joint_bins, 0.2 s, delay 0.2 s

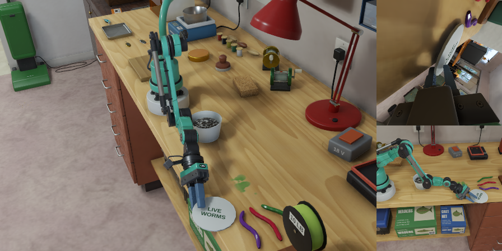R joints 69 65 154 -11 33 -111, 165 -493 895, 20 -82 -53, 64 -30 71, 16. Camera 303 -1251 1632, -16 82 -55, 99 14 -7

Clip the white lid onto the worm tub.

127 122 132 126 115 146 0
